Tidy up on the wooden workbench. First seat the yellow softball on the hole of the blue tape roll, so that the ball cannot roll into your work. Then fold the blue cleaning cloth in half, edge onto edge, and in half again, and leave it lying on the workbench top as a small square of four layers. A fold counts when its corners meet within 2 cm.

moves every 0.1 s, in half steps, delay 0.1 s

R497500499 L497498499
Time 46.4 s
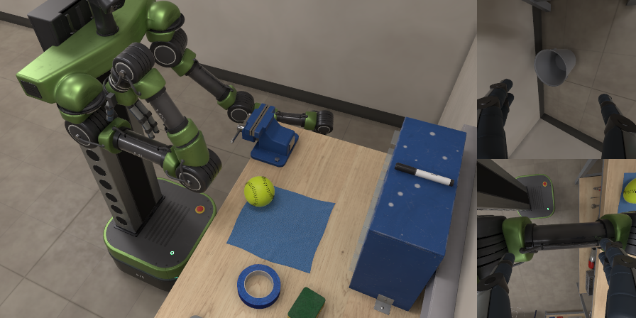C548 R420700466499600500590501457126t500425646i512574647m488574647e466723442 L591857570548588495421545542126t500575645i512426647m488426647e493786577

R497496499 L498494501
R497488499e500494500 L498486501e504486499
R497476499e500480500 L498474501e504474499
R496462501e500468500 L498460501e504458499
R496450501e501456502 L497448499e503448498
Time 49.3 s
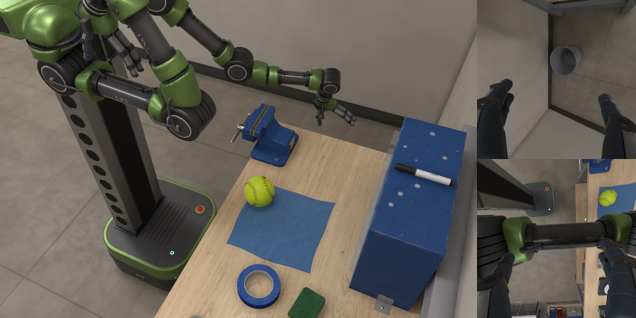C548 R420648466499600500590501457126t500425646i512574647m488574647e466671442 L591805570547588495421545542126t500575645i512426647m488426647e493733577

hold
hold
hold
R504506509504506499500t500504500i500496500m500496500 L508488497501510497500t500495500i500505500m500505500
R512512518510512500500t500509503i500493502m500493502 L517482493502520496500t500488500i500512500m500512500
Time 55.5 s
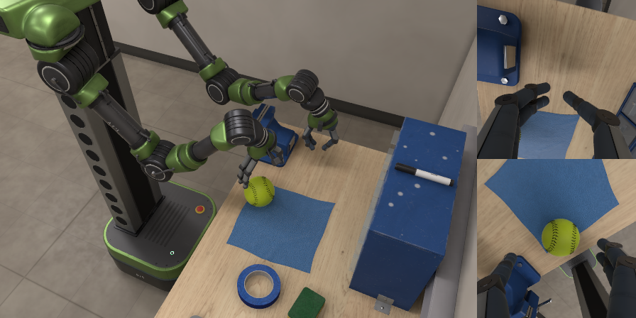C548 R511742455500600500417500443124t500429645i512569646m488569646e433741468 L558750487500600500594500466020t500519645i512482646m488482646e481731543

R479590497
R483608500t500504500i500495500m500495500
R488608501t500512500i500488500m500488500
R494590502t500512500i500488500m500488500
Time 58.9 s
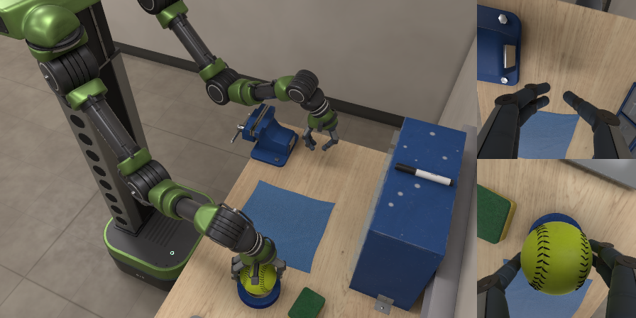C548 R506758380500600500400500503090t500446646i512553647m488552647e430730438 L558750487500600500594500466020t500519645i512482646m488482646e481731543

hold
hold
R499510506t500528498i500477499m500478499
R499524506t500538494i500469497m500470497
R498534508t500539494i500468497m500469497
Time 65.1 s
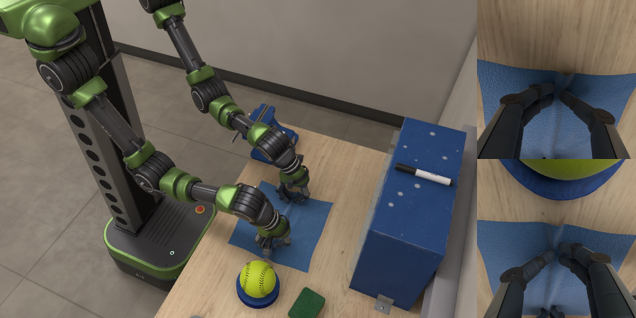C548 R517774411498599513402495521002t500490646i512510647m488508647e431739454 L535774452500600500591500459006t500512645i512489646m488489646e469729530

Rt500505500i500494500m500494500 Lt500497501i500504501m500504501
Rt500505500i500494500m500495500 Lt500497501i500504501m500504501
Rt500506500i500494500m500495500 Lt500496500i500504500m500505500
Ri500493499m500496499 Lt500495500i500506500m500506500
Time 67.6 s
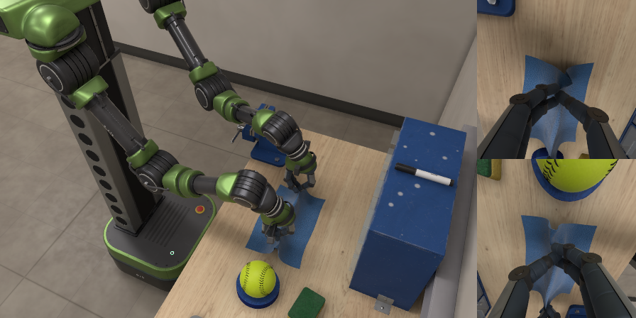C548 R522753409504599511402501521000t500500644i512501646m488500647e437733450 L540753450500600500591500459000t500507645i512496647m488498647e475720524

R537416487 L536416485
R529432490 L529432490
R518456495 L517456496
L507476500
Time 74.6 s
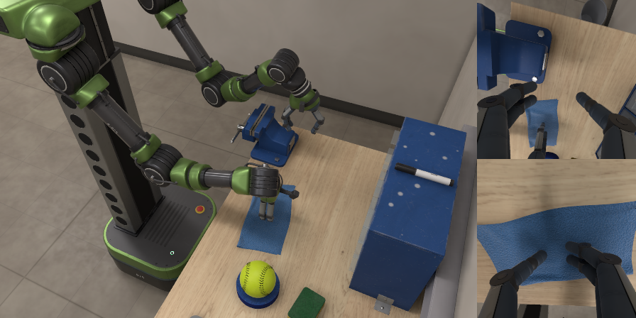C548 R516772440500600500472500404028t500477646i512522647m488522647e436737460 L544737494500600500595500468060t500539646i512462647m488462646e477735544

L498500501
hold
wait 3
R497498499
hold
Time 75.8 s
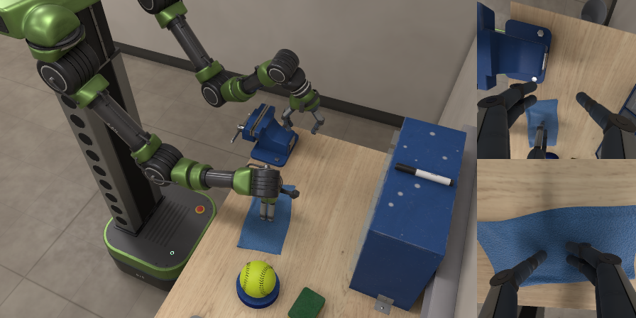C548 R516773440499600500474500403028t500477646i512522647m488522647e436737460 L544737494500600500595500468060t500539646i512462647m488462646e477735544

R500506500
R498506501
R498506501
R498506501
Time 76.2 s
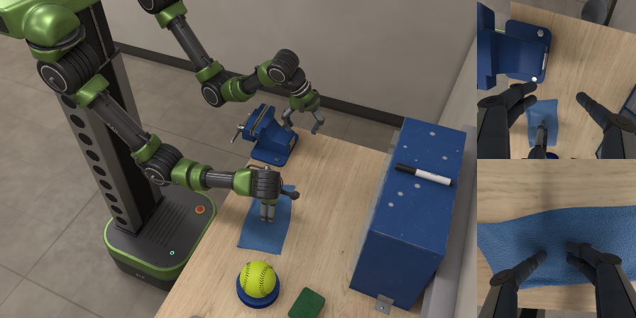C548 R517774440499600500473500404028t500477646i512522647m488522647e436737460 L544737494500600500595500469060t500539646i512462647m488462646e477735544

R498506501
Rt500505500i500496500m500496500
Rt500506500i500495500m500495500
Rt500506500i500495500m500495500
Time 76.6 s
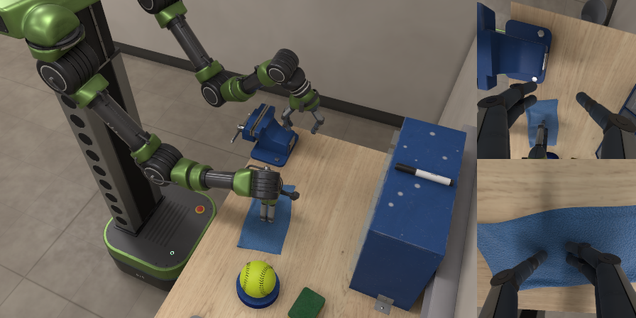C548 R517774440500600500473500404022t500480646i512519647m488519647e436737460 L544737495500600500595500469060t500539646i512462647m488462646e477735544

Rt500506500i500495500m500495500
Rt500506500i500495500m500495500
Rt500505500i500495500m500495500
Rt500505500i500495500m500495500
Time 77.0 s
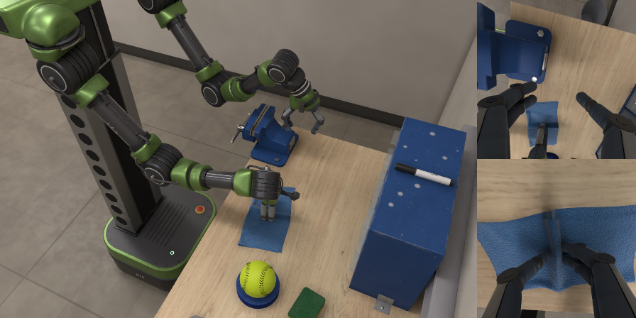C548 R517774440500600500473500404010t500487646i512514647m488514647e436737460 L544737495500600500595500469060t500539646i512462647m488462646e477735544

R497502502t500505500i500495500m500495500
Rt500505500i500495500m500495500
R497504502t500505500i500495500m500495500
Rt500501500i500494500m500494500
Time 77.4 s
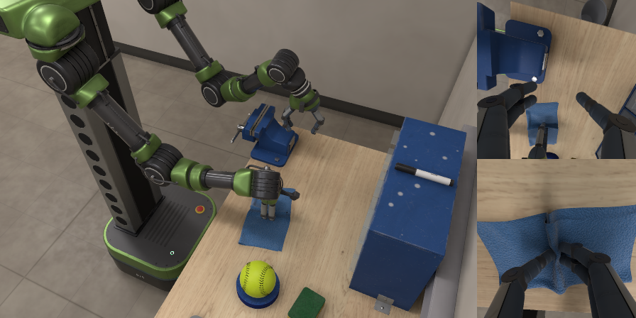C548 R517774440500600500473500404004t500489646i512511647m488511647e436737460 L544737494500600500595500469060t500539646i512462647m488462646e477735544

Rt500500499i500493499m500494499
R498504501500500500500i500494499m500494499
Ri500494500m500494500
Ri500494500m500494500
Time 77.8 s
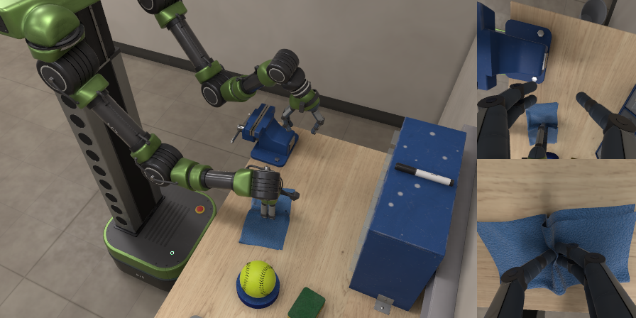C548 R517774440500600500473500404000t500489646i512505647m488505647e436737460 L544737494500600500595500468060t500539646i512462647m488462646e477735544

Rt500507498i500495498m500495498
Rt500521490i500486492m500485492
R497504502t500532481i500477486m500477486
Rt500534478i500474484m500474484
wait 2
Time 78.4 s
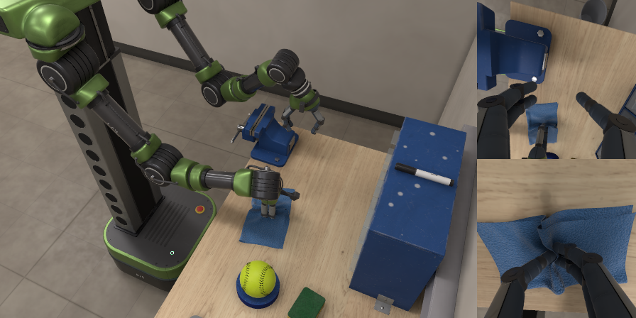C548 R517774440500600500473500404000t500491645i512503647m488503647e436737460 L544737495500600500595500469060t500539646i512462647m488462646e477735544

R497504502
hold
hold
Rt500532479
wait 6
R501476504500506500500
R502450511502514499500
R511420519503522498500
R518400529505526497500
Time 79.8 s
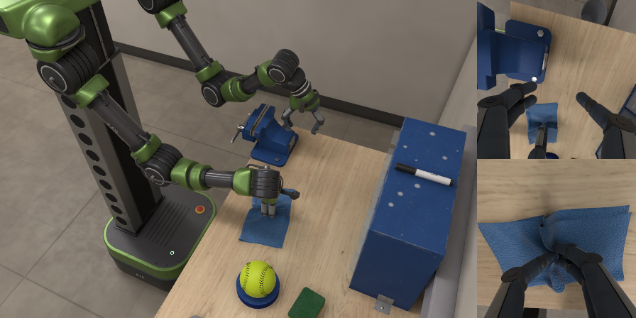C548 R517772440500600501471501404000t500491645i512503647m488503647e436737460 L544737494500600500595500469060t500539646i512462647m488462646e477735544

R527394540507528495500
R537394547508526494500
R546402556509526496500
R550412558509524496500
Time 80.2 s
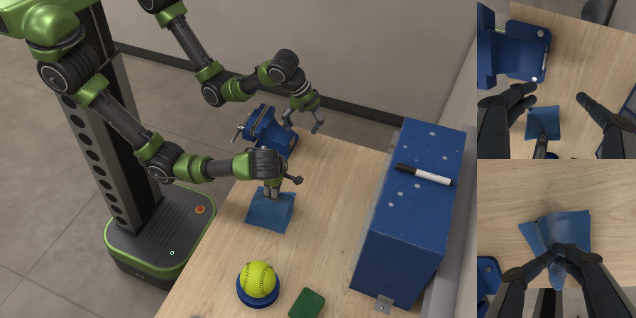C548 R521756446502600503457504410000t500491645i512503647m488503647e440735460 L544737494500600500595500469060t500539646i512462647m488462646e477735544

R547426555508520497500
R538442544507514495500
R523462530505510497500
hold
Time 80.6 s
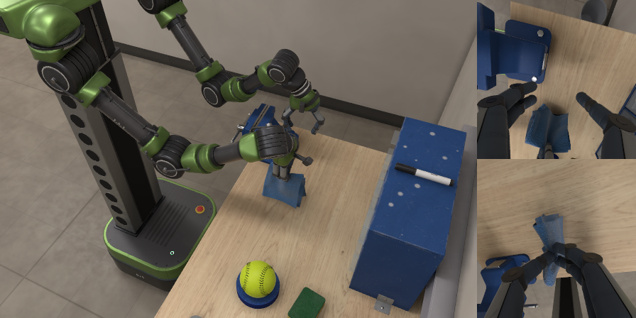C548 R530742455505600508447509416000t500491645i512503647m488503647e446730462 L544737494500600500595500469060t500539646i512462647m488462646e477735544

R503492508
R499498503500500500500
hold
hold
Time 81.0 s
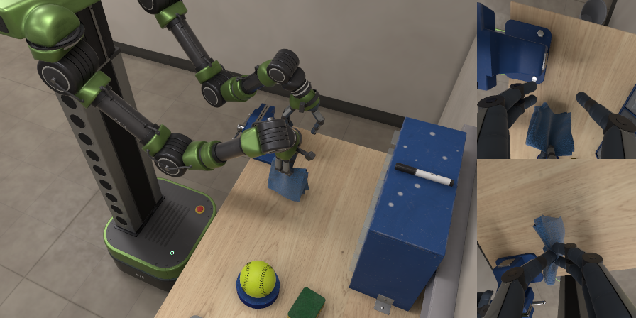C548 R531741456506599509445510417000t500491645i512503647m488503647e447729463 L544737494500600500595500469060t500539646i512462647m488462646e477735544

R483510478507500495500
R468522454515498490500
R453540431523498484500
R445552419528498481500
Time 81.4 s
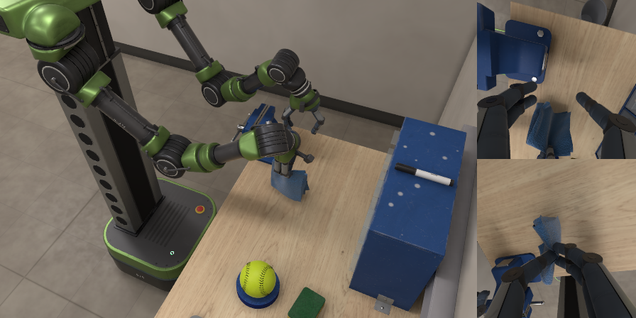C548 R529742454507599511446513417000t500491645i512503647m488503647e445731461 L544737495500600500595500469060t500539646i512462647m488462646e477735544

R443562418530500480500
R445570419531500481500
R448578424528500484500
R450582427525500483500
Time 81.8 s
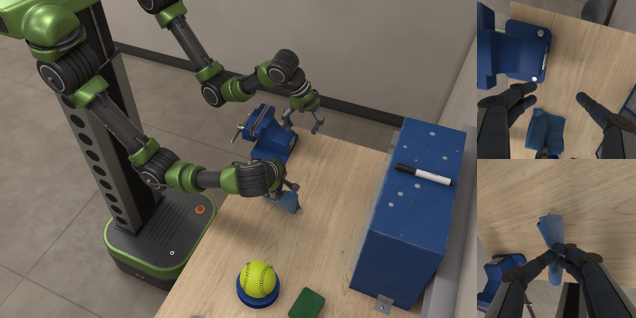C548 R521752441517595527449532420000t500491645i512503647m488503647e434737454 L544737494500600500595500469060t500539646i512462647m488462646e477735544

R451582429521500485500
R450578430520502486500
R454566437516502489500
R461552447513500491500
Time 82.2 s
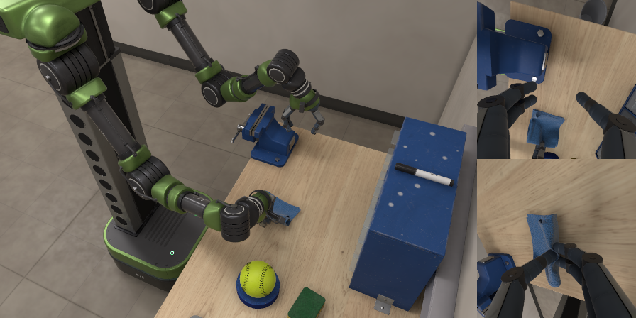C548 R513765429525588539452547426000t500491645i512503647m488503647e426740449 L544737494500600500595500469060t500539646i512462647m488462646e477735544

R473530465
R486514483
hold
hold
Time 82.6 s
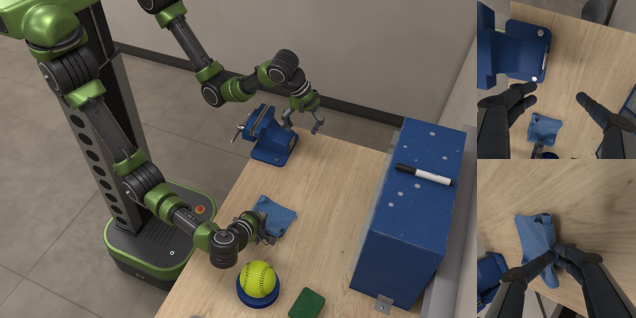C548 R509771422529585545454553429000t500491645i512503647m488503647e423739446 L544737494500600500595500468060t500539646i512462647m488462646e477735544

hold
hold
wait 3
L484508484501500502500
L468518464
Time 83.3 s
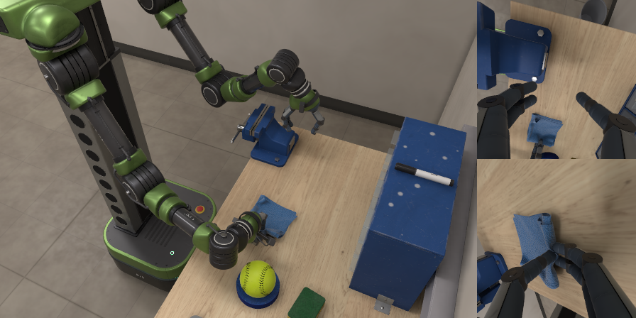C548 R509772422528585544454553429000t500491645i512503647m488503647e423739446 L544737494500600500595500469060t500539646i512462647m488462646e476735544

R498498501 L450532437501500504500
L437540422502498506500
L428546409502498506500
L424550404502498506500
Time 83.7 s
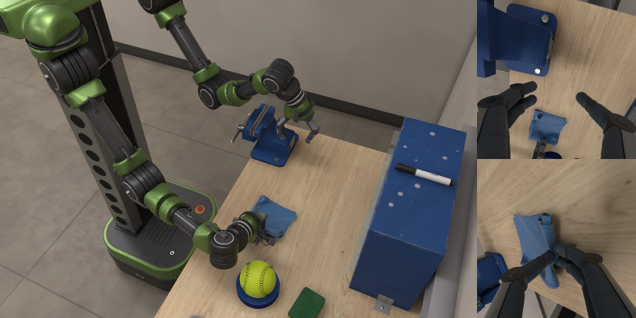C548 R509772422528585544454553429000t500491645i512503647m488503647e423739446 L538741486498600501595502469060t500539646i512462647m488462646e473735541

L421552402502500506500
L421552402502500506500
L421550402500500507500
L422552403500498507500
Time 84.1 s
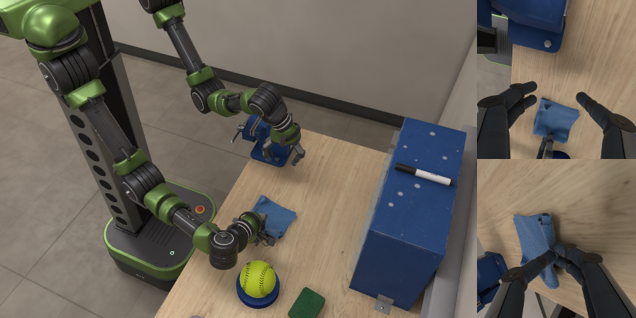C548 R509772422528585544454553429000t500491645i512503647m488503647e423739445 L524750468494600503595507469060t500539646i512462647m488462646e466734533

L421556413
L423560427501498504500
L432560450
L444556471
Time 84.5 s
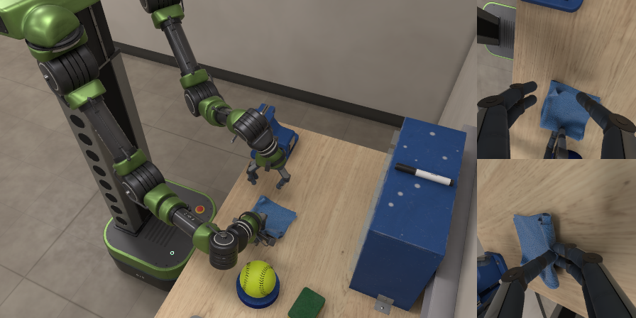C548 R509772422528585544454553429000t500491645i512503647m488503647e423739445 L512760454491600503595510470060t500539646i512462647m488462646e460733528

L456548492
L465538505
L472530512
L474526515
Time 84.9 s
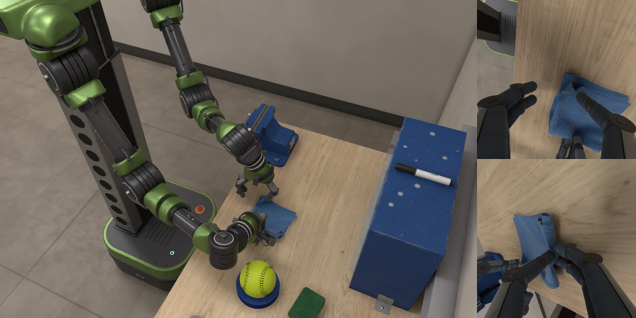C548 R509772422528585544454553429000t500491645i512503647m488503647e423739446 L505768452490599503595510471060t500539646i512462647m488462646e457736530

L477522513
L480520514
L487516509
Ri500475484 L492512506
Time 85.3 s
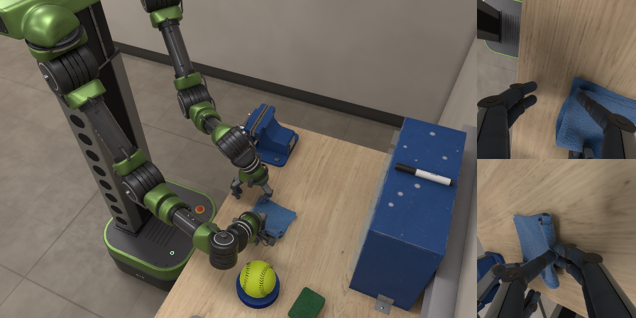C548 R509772422528585544454553429000t500491645i512503647m488503647e423739445 L501771453490599503595510471060t500539646i512462647m488462646e455738533

Rt500523487i500483490m500484490 L496508505
Rt500506496i500500497m500501497 L498504504
Rt500492500i500512500m500512500
Rt500490501i500514500m500514500
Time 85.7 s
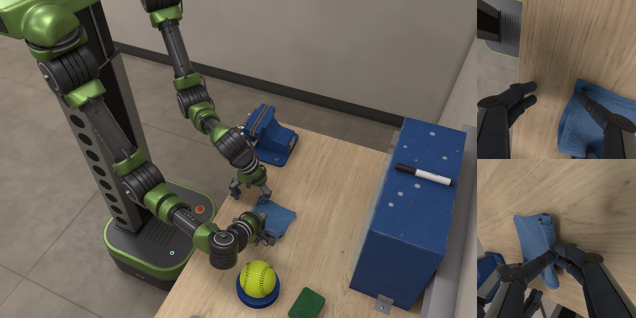C548 R509772422528585544454553429000t500492644i512504646m488504646e423739445 L501772454491600503595510471060t500540645i512462647m488462646e454739533

Rt500489502i500513501m500513501 Lt500499500
Rt500495501i500506501m500506501
Rm500501500
Ri500499500m500499500 L498498504
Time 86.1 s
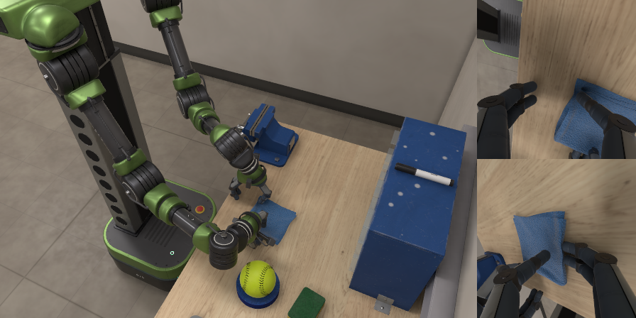C548 R509772422528585544454553429019t500481645i512518647m488518646e423739445 L501772454491600503595510471060t500539645i512462647m488462646e454739533

L499476506
R498494501t500501500 L503450508
R494478495 L516420520
R488456489500502500500 L533404538499500498500
R484426487499506503500 L555404559498500494500
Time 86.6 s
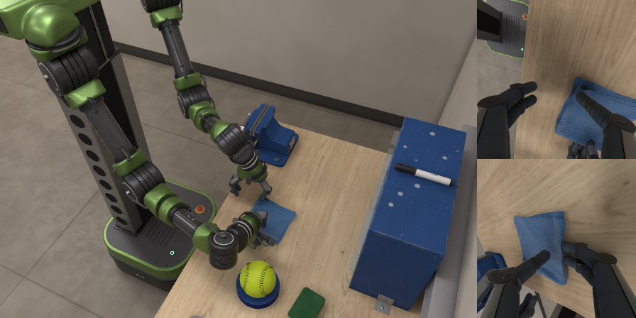C548 R508771421528585544454553429018t500482645i512517647m488517646e423739445 L501767454490599503595510471059t500539645i512462647m488462646e455738532

R480406492497512507500t500495500i500504500m500504500 L571412575497500492500
R478400503496520515500t500487500i500513500m500513500 L580420586499500491500
R476406511495528521500t500479500i500521500m500520500 L583424589499500491500
R476414519494534523500t500479500i500522500m500522500 L582426587499500491500
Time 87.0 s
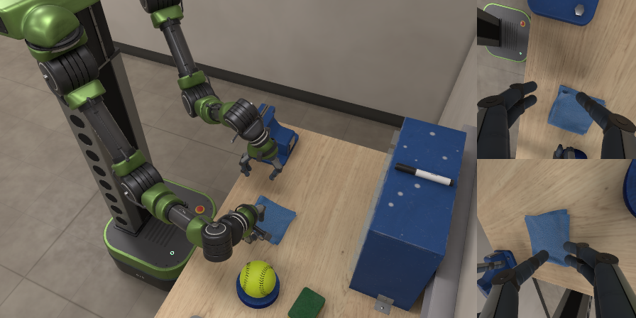C548 R505756419528587541446549432033t500474645i512524647m488525646e422739445 L513751466494600502595506470059t500539645i512462647m488462646e461737535

R478418520494536523500m500515500 L578430582497500492500
R478424520494536523500 L566440571497500492500
R479430519496532522500 L553452556
R482440517495528518500 L532470536
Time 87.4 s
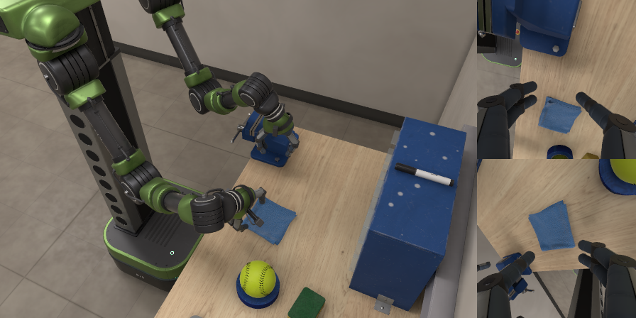C548 R502745422524591534430540441068t500457645i512542647m488542647e422740447 L524741477498600500596502470059t500539645i512462647m488462646e466737538

R487452513497522514500
R492470510498514508500
R495484506
hold
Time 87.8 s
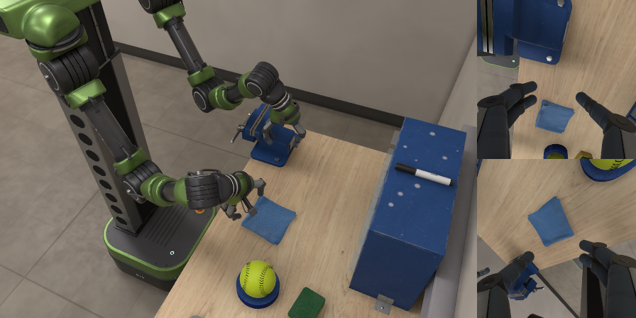C548 R500737423520594529419532451069t500456645i512543647m488543647e423740447 L528738482499600500595501470059t500539645i512462647m488462646e469736539

hold
hold
hold
hold
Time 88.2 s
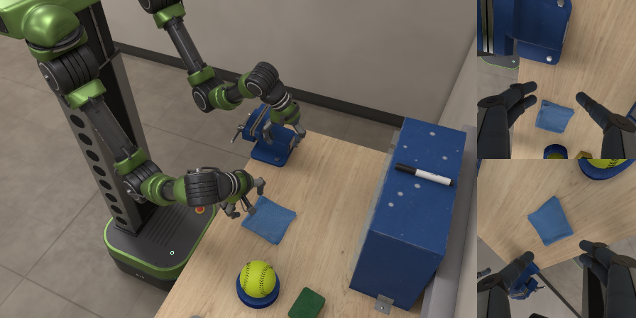C548 R500737423519594529419532451069t500456645i512543647m488543647e423740447 L528738482499600500596501470059t500539645i512462647m488462646e469736538

hold
hold
hold
hold
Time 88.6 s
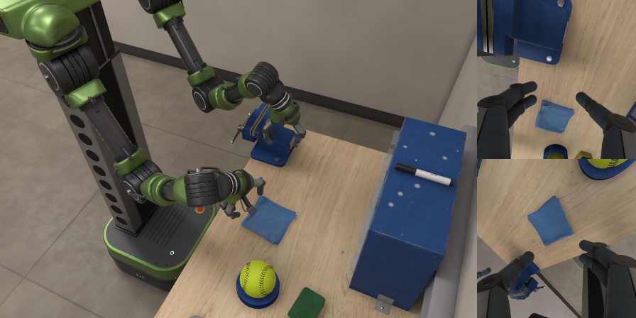C548 R500737423519594529419532451069t500456645i512543647m488543647e423740447 L528738482499600500596501470059t500539645i512462647m488462646e469736539

hold
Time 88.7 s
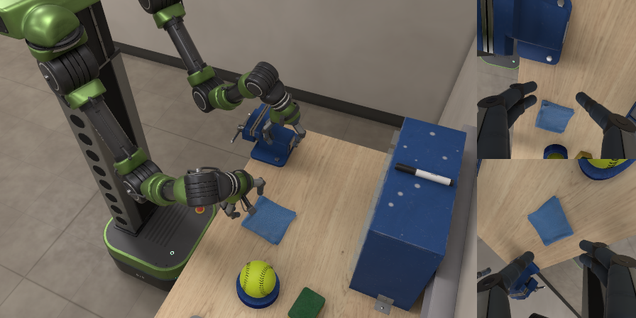C548 R500737423519594529419532451069t500456645i512543647m488543647e423740447 L528738482499600500596501470059t500539645i512462647m488462646e469736539

hold
hold
hold
hold
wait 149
done
